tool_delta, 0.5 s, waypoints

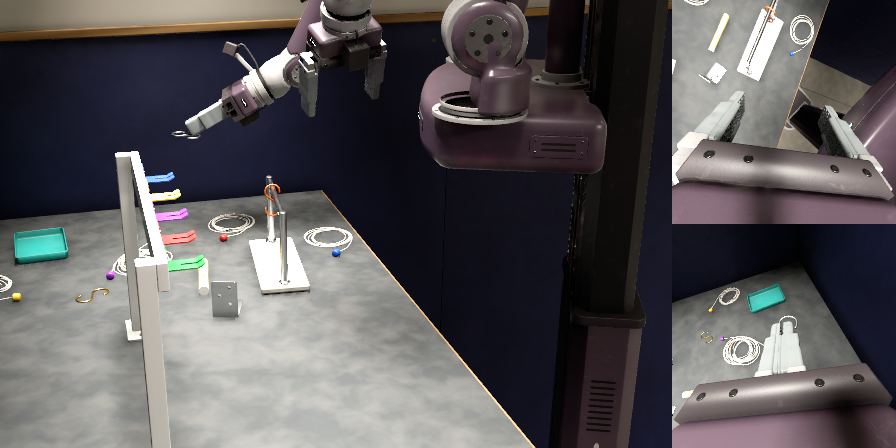R -267 428 1666, -87 48 -9, -10 1 100, 2. L 5 298 1329, -5 90 43, 90 -15 42, 94. Base. Camera 1532, 0 35 94, 100 1 0

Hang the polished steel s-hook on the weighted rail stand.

R500499499500500500502 L499501499 B447548479
